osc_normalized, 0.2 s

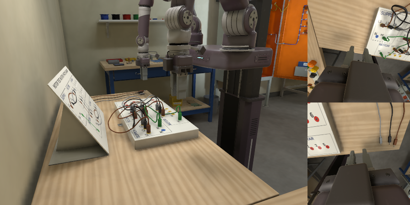R 299 -343 963, 0 1 -100, 8 -100 -1, 24. L 365 301 1032, -1 0 -100, 2 -100 0, 30. Base. Camera 635 876 1210, -29 -90 -31, -95 32 -3

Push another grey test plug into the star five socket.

[-0.028, -0.287, -0.081, 0.003, -0.004, -0.019, 0.50, 0.000, 0.000, 0.000, 0.000, 0.000, 0.000, 0.37, 0.000, 0.000, 0.000]
